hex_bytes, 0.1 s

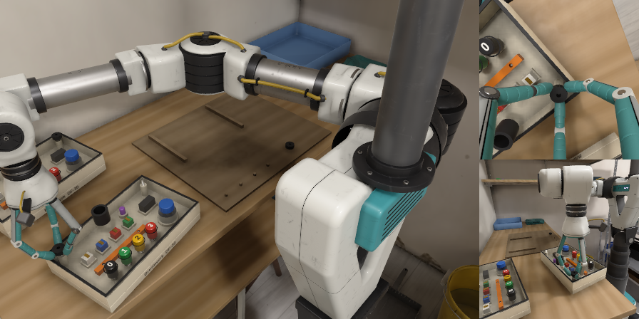R -348 639 497, 0 100 0, -98 0 22, 18, tips 0 -16 199, 14 6 199, -13 9 199. Base. Camera 711, 0 64 77, 100 0 0

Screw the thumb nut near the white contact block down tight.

8057F88007F57EAA86FB18008008007F580F7F7800800800800800800
